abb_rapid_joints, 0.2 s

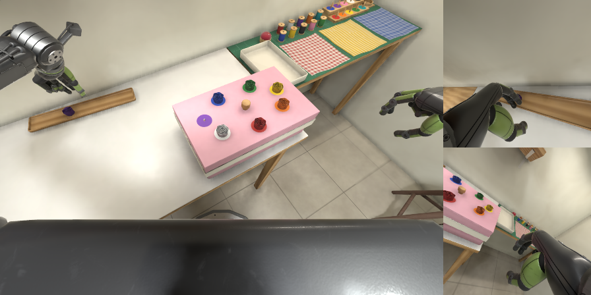R joints 119 120 -107 131 85 -54 -4, 342 -418 218, 26 1 -96, 93 25 26, 43, tips 15 18 124, 24 76 125, 6 76 125, -10 40 66, -21 39 59. L joints 82 65 -87 88 50 -85 95, 530 485 136, 4 -3 -100, -38 -92 1, 36, tips 15 -22 124, 24 -72 125, 6 -73 125, -10 -40 67, -22 -39 60. Torso joints 398. Base. Head 0 62. Camera 85 0 568, 47 0 -88, 0 -100 0
T_ROB_R: MoveAbsJ [119.1,120.4,-106.5,131.3,84.6,-54.1,-3.6], vmax, fine, tool0;
T_ROB_R: g_MoveTo 43.0;
T_ROB_R: Set_thumb [14.7,18.0,123.8];
T_ROB_R: Set_index [24.0,76.0,125.0];
T_ROB_R: Set_middle [6.1,76.0,125.0];
T_ROB_R: Set_ring [-10.0,40.4,66.1];
T_ROB_R: Set_little [-21.1,39.5,59.3];
T_ROB_L: MoveAbsJ [82.0,64.7,-87.2,88.1,50.1,-84.7,95.0], vmax, fine, tool0;
T_ROB_L: g_MoveTo 35.7;
T_ROB_L: Set_thumb [15.3,-21.6,124.1];
T_ROB_L: Set_index [23.9,-72.0,125.3];
T_ROB_L: Set_middle [6.2,-72.7,125.3];
T_ROB_L: Set_ring [-10.0,-40.1,66.6];
T_ROB_L: Set_little [-21.5,-39.1,60.0];
Set_torso [397.9];
Set_base [0.0,0.0,0.0];
Set_head [-0.1,61.9];

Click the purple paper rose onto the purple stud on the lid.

T_ROB_R: MoveAbsJ [119.2,120.3,-106.3,131.3,84.7,-54.3,-3.5], vmax, fine, tool0;
T_ROB_R: g_MoveTo 43.3;
T_ROB_R: Set_thumb [14.8,17.7,123.8];
T_ROB_R: Set_index [24.0,76.1,125.0];
T_ROB_R: Set_middle [6.0,76.0,125.0];
T_ROB_R: Set_ring [-10.1,40.4,66.2];
T_ROB_R: Set_little [-20.8,39.5,59.3];
T_ROB_L: MoveAbsJ [81.3,64.3,-88.4,80.9,50.0,-82.5,95.3], vmax, fine, tool0;
T_ROB_L: g_MoveTo 35.5;
T_ROB_L: Set_thumb [15.3,-21.5,124.1];
T_ROB_L: Set_index [23.9,-71.9,125.3];
T_ROB_L: Set_middle [6.1,-72.2,126.0];
T_ROB_L: Set_ring [-10.0,-40.1,66.7];
T_ROB_L: Set_little [-21.3,-39.1,60.1];
Set_torso [396.6];
Set_base [0.1,-0.1,0.0];
